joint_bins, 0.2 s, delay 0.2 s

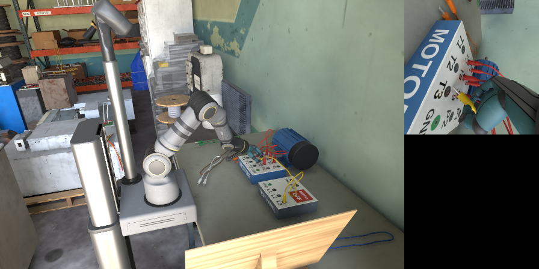R joints 10 37 38 119 37 -41 -102, 549 151 87, 59 -45 -67, 64 77 5, 2, tips 17 28 90, 15 47 91, 6 38 52. Torso joints 585. Base. Camera 38 -936 764, 19 89 -41, 97 -23 -6

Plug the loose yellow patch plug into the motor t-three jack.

130 126 129 131 126 128 130 0 128 128 128 128 128 128 128 128 128 128 128 128 128
